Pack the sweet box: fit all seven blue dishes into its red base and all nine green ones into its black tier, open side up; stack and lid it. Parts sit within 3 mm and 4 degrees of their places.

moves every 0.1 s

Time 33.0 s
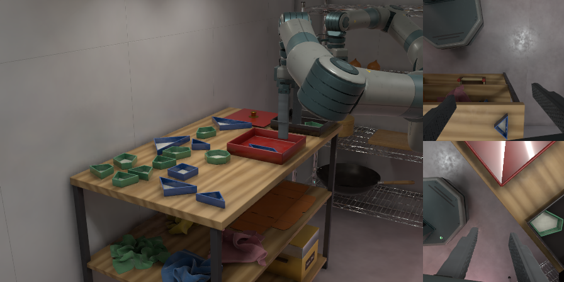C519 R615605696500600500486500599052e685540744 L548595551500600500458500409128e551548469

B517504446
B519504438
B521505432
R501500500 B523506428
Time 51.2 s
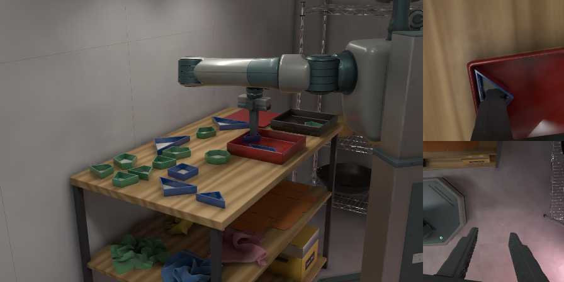C519 R698605722500600500569500572052e779540696 L540654708499600500584501446000e482573648

L497469499e498484497
L491459499
L477460497
L460469495
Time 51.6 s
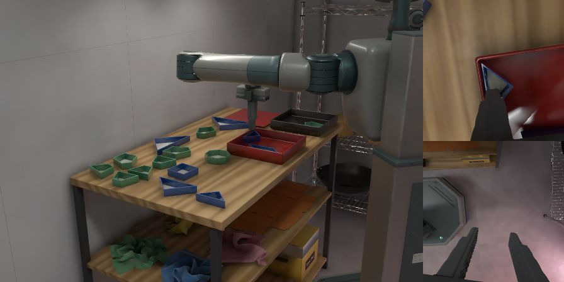C519 R698605723500600500569500572052e779539696 L538645708499600501584501446000e481567645

L445481492500500500540
L437491491500500500540
L434497491500500500540
L433500491500500500540
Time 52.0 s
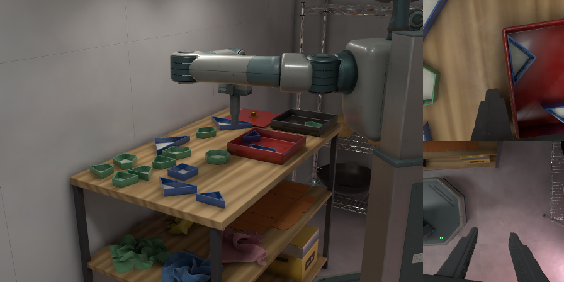C519 R698605722500600500569500572052e779539696 L518639706500600501584500446000e477567631

L433501491500501500540e495500469
L433502491500501501523e496498474
L434502491
L434502491500500501500
